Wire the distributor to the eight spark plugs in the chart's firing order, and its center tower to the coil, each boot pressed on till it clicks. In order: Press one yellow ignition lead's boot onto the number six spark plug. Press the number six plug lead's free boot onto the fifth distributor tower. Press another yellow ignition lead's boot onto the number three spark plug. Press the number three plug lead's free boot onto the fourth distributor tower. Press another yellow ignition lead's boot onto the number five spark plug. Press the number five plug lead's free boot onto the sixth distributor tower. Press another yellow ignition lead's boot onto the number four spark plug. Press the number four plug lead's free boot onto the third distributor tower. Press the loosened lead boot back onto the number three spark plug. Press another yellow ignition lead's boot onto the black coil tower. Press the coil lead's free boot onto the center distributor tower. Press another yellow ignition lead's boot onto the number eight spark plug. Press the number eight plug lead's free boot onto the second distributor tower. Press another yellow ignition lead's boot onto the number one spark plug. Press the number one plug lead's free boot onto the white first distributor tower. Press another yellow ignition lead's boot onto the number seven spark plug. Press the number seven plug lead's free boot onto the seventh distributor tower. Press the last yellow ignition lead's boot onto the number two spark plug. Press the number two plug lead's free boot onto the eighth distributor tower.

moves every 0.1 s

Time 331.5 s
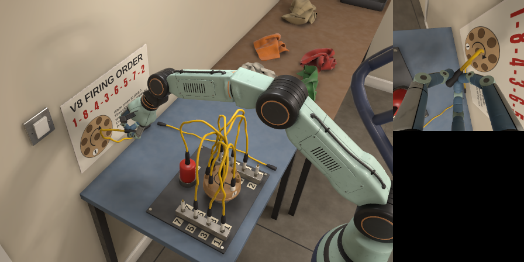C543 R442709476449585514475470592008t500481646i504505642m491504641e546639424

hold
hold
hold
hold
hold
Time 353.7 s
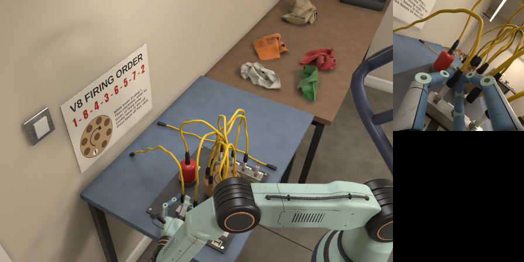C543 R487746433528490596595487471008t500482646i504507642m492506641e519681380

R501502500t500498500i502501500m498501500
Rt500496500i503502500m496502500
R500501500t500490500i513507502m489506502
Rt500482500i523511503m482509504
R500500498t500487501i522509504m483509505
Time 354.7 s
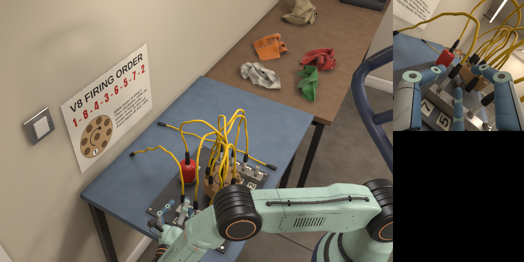C543 R485747425526490596595485473056t500464646i530518647m468519647e519683376

R490499463497494492500i501500500m501500500
R488496461496490488500
R488489465496487483500m501499500
R488484470495484479500
R488478475494482478500
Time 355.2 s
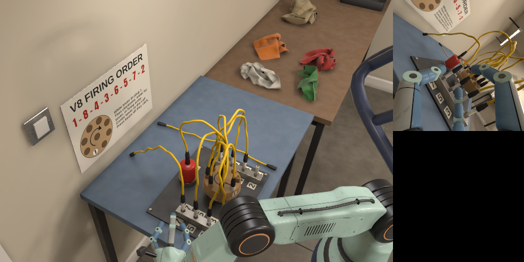C543 R477741407500495600590456497056t500464646i531518647m469518647e522676363

R488473480495482477500
R487468483496481477500
R486465485497480477500
R485462486498480478500
R484459487499480479500
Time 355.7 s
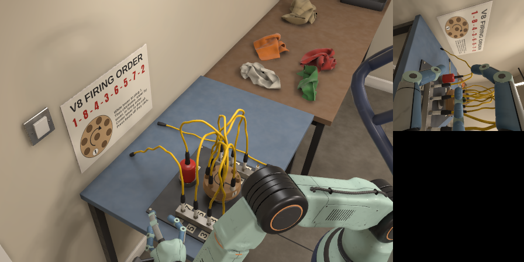C543 R468723398464509593557423529056t500464646i531518647m469518647e533649361

R483456489500479479500
R482454491502478480500
R481453493505478482500
R480452494507477483500
R479452496508478485500
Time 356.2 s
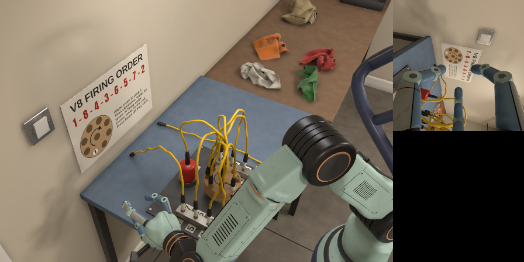C543 R457698392434521572511408537056t500464646i531518647m469518647e550624370

R478452500510479487500
R477453503513480488500
R475455507515480489500
R473459513517482490500
R473464519518484490500
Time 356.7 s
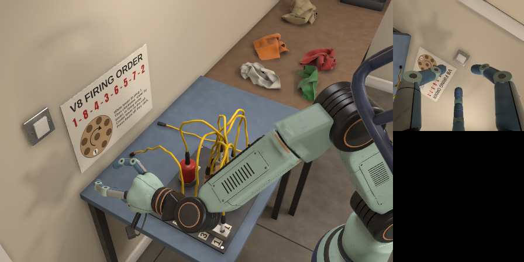C543 R443673396417521551480402508056t500464646i531518647m469518647e564613381

R475473521517486491500
R478480522515489493500
R483488518512493495500
R489495513508495496500
R495499506
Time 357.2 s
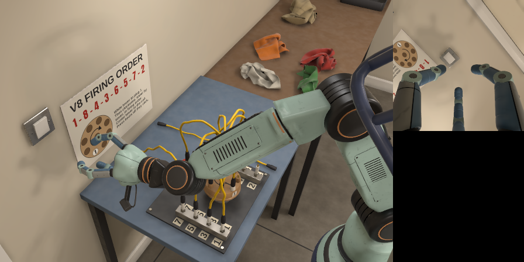C543 R434666405412521542469406483056t500464646i531518647m469518647e565612386

hold
R500500500500500500500
hold
R500500501
hold
hold
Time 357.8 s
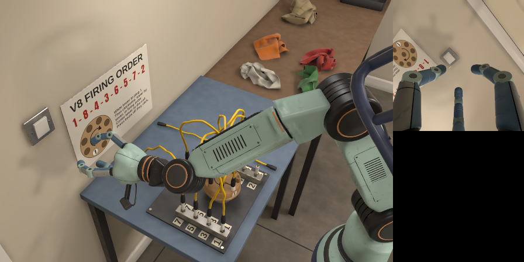C543 R434666405412521542469406483056t500464646i531518647m469518647e565612387

B500498500
B500493500
B500487500
B500480500
B500475500
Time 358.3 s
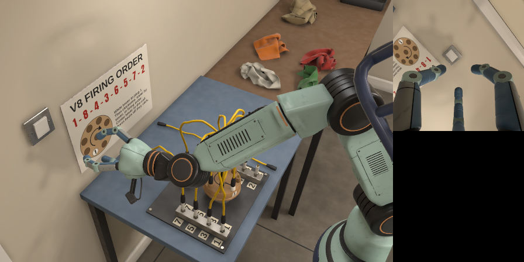C543 R437666411412521542469406483056t500464646i531518647m469518647e568612391

B500471500
B500468500
B499466500
B499467500
B500469500
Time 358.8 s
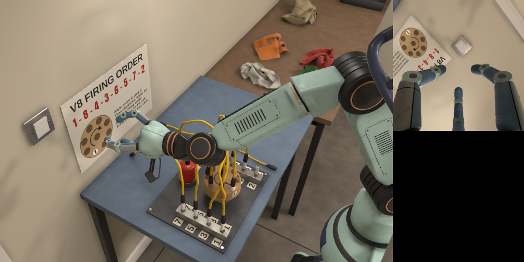C543 R447666426412521542470406483056t500464646i531518647m469518647e577612406

B500473500
B500478500
B500483500
B500490500
B500496500
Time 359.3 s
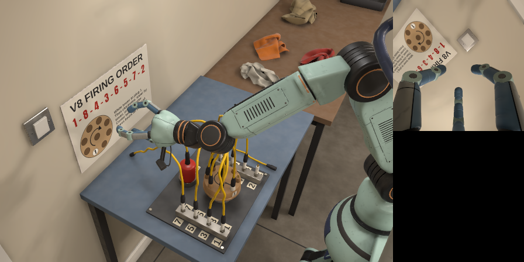C543 R452666435412521542470406483056t500464646i531518647m469518647e583612416

B502496500
B506492500
B510485500
B514479500
B517474500
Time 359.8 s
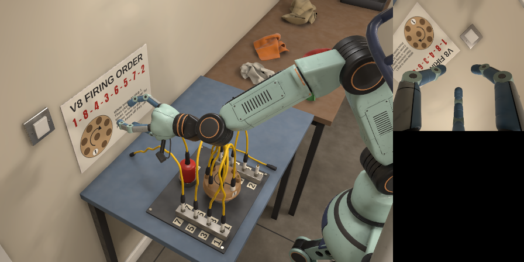C543 R452666443412521542469406483056t500464646i531518647m469518647e583612423

B519470500
B521468500
B522466500
B523465500
B523466500
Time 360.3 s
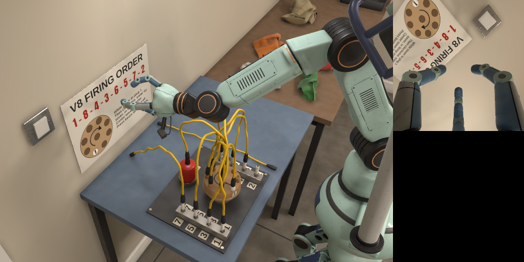C543 R451666465412521542469406483056t500464646i531518647m469518647e582612444

B522467500
B520469500
B517473500
B515478500
B512482500
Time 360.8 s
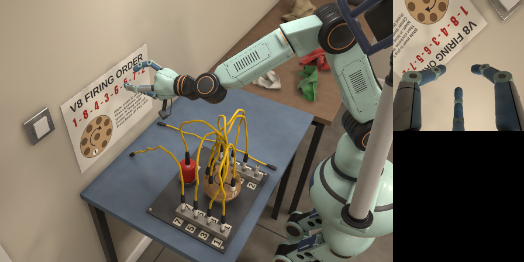C543 R451666482412521542469406483056t500464646i531518647m469518647e582612464

B508488500
B504493500
hold
hold
hold
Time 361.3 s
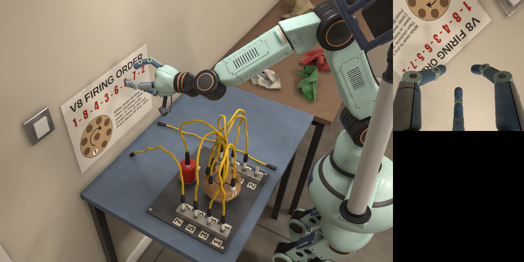C543 R450666486412521542469406483056t500464646i531518647m469518647e582612468

hold
hold
hold
hold
R498504504503499498500
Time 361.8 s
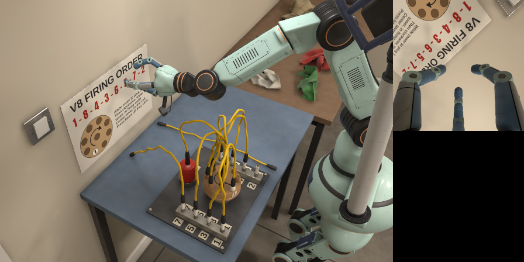C543 R450666486412521542469407482056t500464646i531518647m469518647e582612468

R496509509506497495500
R494515515510494492500
R492521521514492489500
R491528524517489485500
R491533523519486482500
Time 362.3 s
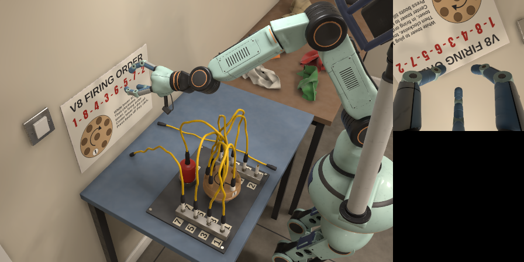C543 R446678496411531535455423455056t500464646i531518647m469518647e577615472

R490538515518484481500
R488541507517482481500
R490542503516481482500
R493543504515481482500
R497544506515480482500
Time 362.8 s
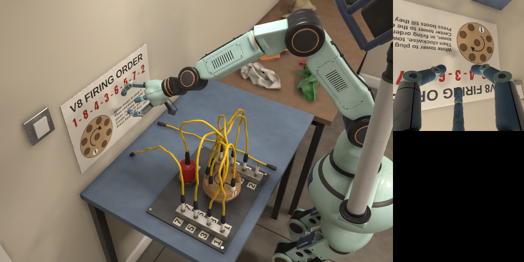C543 R442702500418554518457460419056t500464646i531518647m469518647e568623478

R500545508515479482500
R504544509514479483500
R507544509513478484500
R510543510511477485500
R511542510510476485500
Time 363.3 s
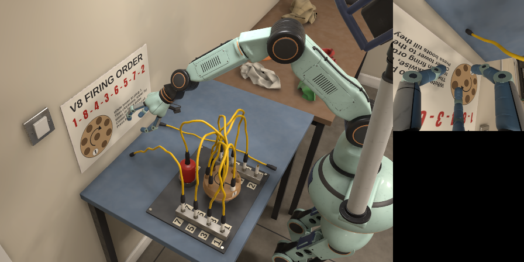C543 R445724504432573503484489402056t500464646i531518647m469518647e559633485

R506544506510476486500
R499545501509477487500
R494543497507479490500
R492538497506483493500
R492529498504489496500
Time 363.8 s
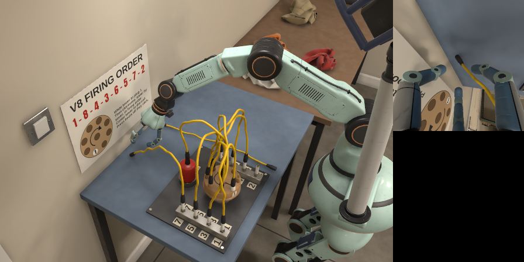C543 R445748505451587491525504403056t500464646i531518647m469518647e548651490

R492521497502494498500
R494514498
R496508499500500500500
R498503499
hold
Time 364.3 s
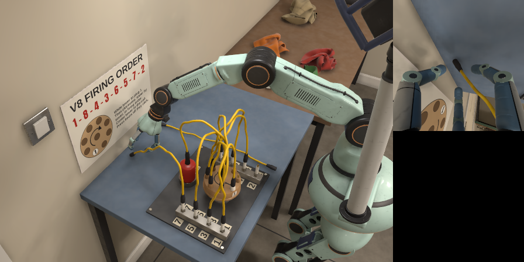C543 R442755504454588490530505405056t500464646i531518647m469518647e545659490

R500500500
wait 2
R498501500502494500500t500505500i495497500m505497500
R495502500505487501500i491495500m509495500
R492503500508481502500i496497500m504498500
R491505500509477502500t500505500i496497500m504497500
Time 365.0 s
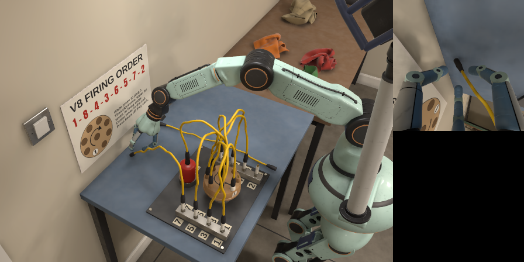C543 R440756504454588488546512412044t500469646i525515647m475515647e543662491

R491510499507482502500i498498500m503498500
R493515498504489501500t500501500i498499500m502499500
R495517497t500506498i491495497m509495497
R496517498t500501500i499500500m501500500
R497514499t500506498i493496497m507496497
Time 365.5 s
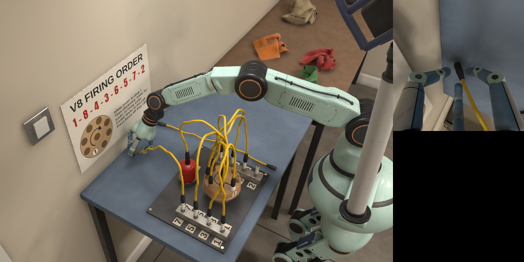C543 R437763503456589486562518424033t500474646i520512646m480512646e540672491

R498510499t500499501i503502501m497502501
hold
hold
R500500500m498501501
hold
hold
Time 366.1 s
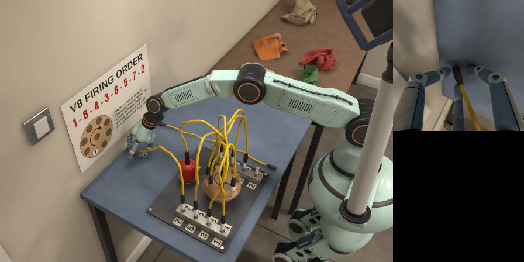C543 R436766503456588486561518423036t500474646i522513646m477513647e540675491

hold
Rt500504500i497498500m504498500
hold
Rt500504500i497498500m504497500
Rt500504500i496498500m504497500
Rt500504500m504497500
Rt500504500i496498500m504498500
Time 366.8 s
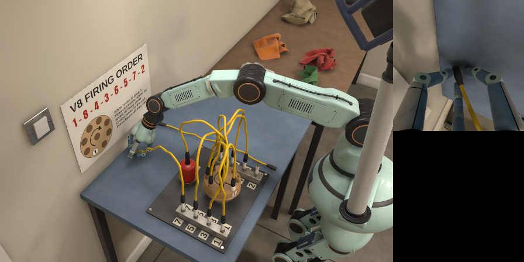C543 R436766503456588486561518423024t500480646i518510646m483510647e540675491

Rt500504500i496498500m505498500
Rt500504500m505498500
Rt500504500i496498500m505497500
Rt500502500i496498500m505497500
Rt500501500i499500500m502499499
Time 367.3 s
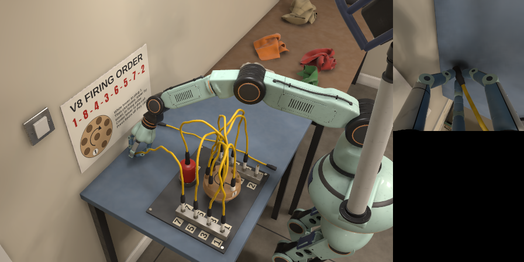C543 R436766503456588486561518423015t500485647i514508647m488507648e540675491

R500501500t500510495i489493493m513492492
Rt500519489i478487484m524486482
Rt500525484i471483477m530483475
Rt500521487i474486481m526486480
Rt500516491i479489487m520490487
